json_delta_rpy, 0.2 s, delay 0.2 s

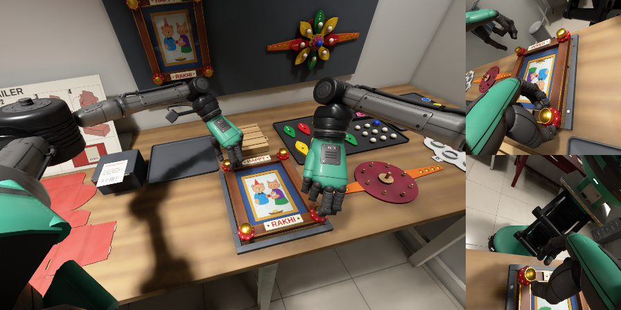R 451 23 100, 1 0 -100, -96 -27 0, 35, tips 15 22 124, 24 72 125, 7 72 125, -10 40 66, -21 39 60. L 494 302 61, 0 0 -100, 24 97 0, 35, tips 15 -22 125, 24 -72 125, 7 -72 125, -10 -41 64, -22 -40 56. Base. Head 30 35. Camera 141 45 480, 62 41 -67, 49 -87 -7

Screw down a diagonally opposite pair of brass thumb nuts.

{"left": {"position": {"x": 0.3, "y": 0.2, "z": 0.4}, "rotation": {"roll": 0.0, "pitch": -0.2, "yaw": 19.8}, "little": {"little_x": 0.8, "little_y": 0.0, "little_z": 1.6}}}
